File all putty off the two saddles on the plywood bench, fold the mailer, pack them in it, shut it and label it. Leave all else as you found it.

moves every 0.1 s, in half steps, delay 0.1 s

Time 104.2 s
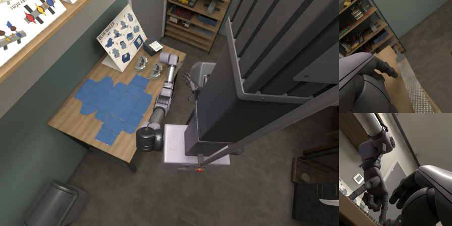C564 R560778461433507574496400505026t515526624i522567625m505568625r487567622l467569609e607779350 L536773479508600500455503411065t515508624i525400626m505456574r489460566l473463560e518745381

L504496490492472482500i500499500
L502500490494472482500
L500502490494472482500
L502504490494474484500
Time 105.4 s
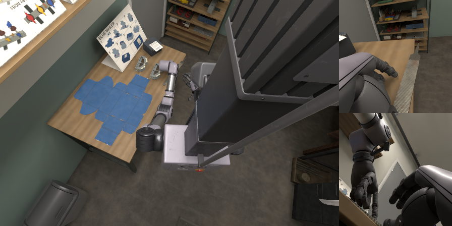C564 R561779461433507574495400505026t515526624i522567625m505568625r487567622l467569609e607779350 L539775473541591501507498400065t515508624i525399626m505456574r489460566l473463560e522757372

L500512502500510500500
L500504502500518500500
L498500502500520500500
L498500502500520500500t497499500
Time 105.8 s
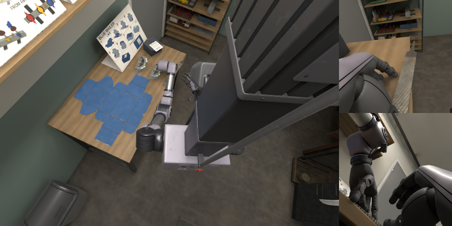C564 R561779461433507574495400505026t515526624i522567625m505568625r487567622l467569609e607779350 L539777473541591497498498400066t518509624i525399626m505456574r489460566l473463560e520757372

L496500502500520502500
L496502500500520502500t497499500
L498500498500518500500t496499500
L498500496500518498500
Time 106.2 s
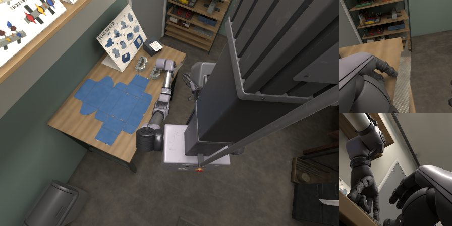C564 R560779461433507574496400505026t515526624i522567625m505568625r487567622l467569609e607779350 L539777473539591491484497401066t517508624i526399625m505456574r489460566l473463560e516754375

L496502496502518500500
L496502498502518500500t497499500
L498502498500518500500
L496502496500516500500i500501501
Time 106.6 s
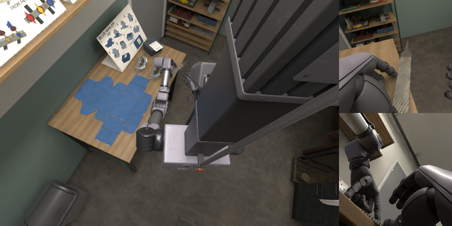C564 R561779461433507574495400505026t515526624i522567625m505568625r487567622l467569609e607779350 L538777473538591486471498404066t516508624i526398625m505456574r489460566l473463560e513752378

L498502496500510500500i500502501
hold
Lt497499500
Lt497497500
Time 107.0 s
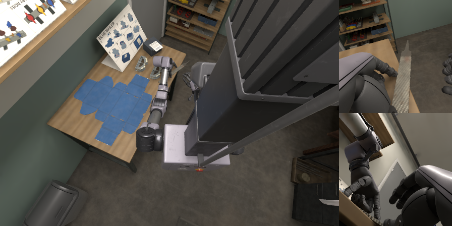C564 R560778461433507574496400505026t515526624i522567625m505568625r487567622l467569609e607779350 L538777472537591484466497406065t515508624i526398626m505456574r489460566l473463560e512751379

Lt497496500i500502500
R500502500 L500504500
Re500482506 Li500502500e498490498
Re502466510 Le498482494
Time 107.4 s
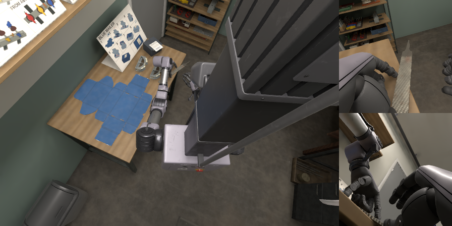C564 R561779461433507574496400505026t515526624i522567625m505568625r487567622l467569609e607779350 L538777472537591483466497406065t515508623i525400626m505456574r489460566l473463560e512751379

Re502460514 Lt498496501e498480492
Re502462514 Le498482494
R498500500e500470512 L500502500e498484494
Re500480508 Le498490496
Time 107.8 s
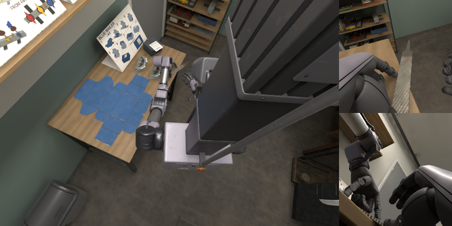C564 R561779461433507574496400505026t515526624i522567625m505568625r487567622l467569609e607772353 L538777472537591483466497406064t515507624i525400626m505456574r489460566l473463560e512746378

R500500500
hold
hold
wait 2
R500500496 L500502496 B501499501
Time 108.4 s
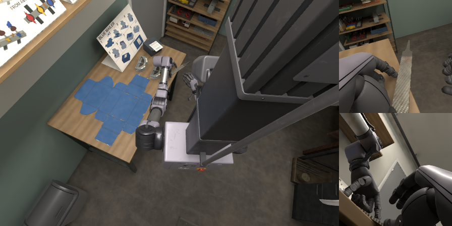C564 R560779461433507574495400505026t515526624i522567625m505568625r487567622l467569609e608769354 L538777472537591483465497406064t515507624i525400626m505456574r489460566l473463560e511744378

R498500492 L500502492t499496501i500500501 B503498501
R496500490500502500500 L498502490502502500500 B505496502
R496500486 L498504486 B507495503
R496500482 L498504484502502498500 B509494504
